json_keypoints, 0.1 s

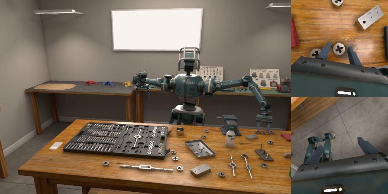R 301 -368 175, 0 1 -100, 0 -100 -1, 110. L 337 666 23, 53 -1 -85, -1 -100 0, 54. Base. Camera 2055 401 756, -88 -37 -29, -39 92 -1
{"right": {"points": [300.6, -369.0, 295.3, 300.6, -303.1, 175.7, 300.6, -433.1, 174.8]}, "left": {"points": [273.3, 666.9, 124.9, 336.5, 629.1, 23.2, 337.2, 702.7, 22.9]}, "base": [0.0, 0.0, 0.000]}

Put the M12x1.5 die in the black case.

{"left": {"points": [273.4, 666.8, 124.9, 336.6, 641.0, 23.2, 337.1, 690.5, 23.0]}}
